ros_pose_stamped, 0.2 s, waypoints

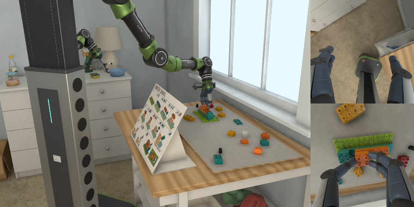R 514 -511 84, 7 6 -100, 78 62 9, 25, tips 0 -20 143, 12 22 146, -12 22 146. L 475 221 256, 19 10 -98, 19 -98 -6, 126, tips 0 75 145, 12 -74 147, -12 -74 147. Base. Camera -1102 -1009 634, 85 44 -30, 45 -89 -4
right_pose: {position: {x: 0.5144, y: -0.5112, z: 0.0840}, orientation: {x: 0.434, y: 0.900, z: 0.041, w: 0.021}}
right_gripper: {position: 0.0250}
right_thumb: {thumb_x: 0.0000, thumb_y: -0.0204, thumb_z: 0.1434}
right_index: {index_x: 0.0115, index_y: 0.0218, index_z: 0.1457}
right_middle: {middle_x: -0.0115, middle_y: 0.0217, middle_z: 0.1458}
left_pose: {position: {x: 0.4751, y: 0.2206, z: 0.2556}, orientation: {x: -0.990, y: -0.092, z: -0.098, w: 0.040}}
left_gripper: {position: 0.1261}
left_thumb: {thumb_x: 0.0000, thumb_y: 0.0751, thumb_z: 0.1454}
left_index: {index_x: 0.0115, index_y: -0.0741, index_z: 0.1465}
left_middle: {middle_x: -0.0115, middle_y: -0.0741, middle_z: 0.1465}
base: {forward: 0.0000, left: 0.0000, turn_left: 0.000}

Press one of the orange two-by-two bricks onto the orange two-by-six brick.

right_pose: {position: {x: 0.5136, y: -0.5138, z: 0.0808}, orientation: {x: 0.430, y: 0.901, z: 0.054, w: 0.018}}
right_gripper: {position: 0.0106}
right_thumb: {thumb_x: 0.0000, thumb_y: 0.0076, thumb_z: 0.1304}
right_index: {index_x: 0.0115, index_y: -0.0042, index_z: 0.1347}
right_middle: {middle_x: -0.0115, middle_y: -0.0044, middle_z: 0.1348}
left_pose: {position: {x: 0.4752, y: 0.2207, z: 0.2555}, orientation: {x: -0.990, y: -0.092, z: -0.098, w: 0.039}}
